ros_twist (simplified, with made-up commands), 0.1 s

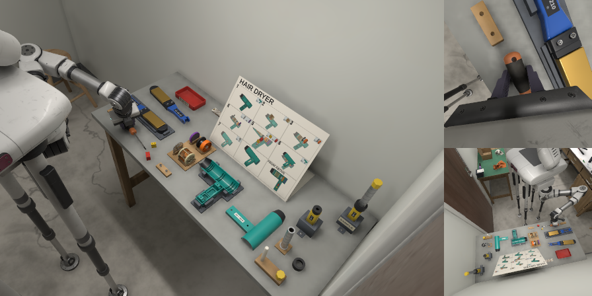R 569 -17 17, 26 23 -94, 84 -54 10, 36. Base. Camera -141 -793 1021, 60 27 -75, 48 -87 7

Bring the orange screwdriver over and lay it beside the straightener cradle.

twist: {linear: {x: 0.002, y: 0.003, z: 0.001}, angular: {x: 0.00, y: 0.00, z: 0.00}}
gripper: {position: 0.047}
cmd_vel: {linear: {x: 0.000, y: 0.000}, angular: {z: 0.00}}
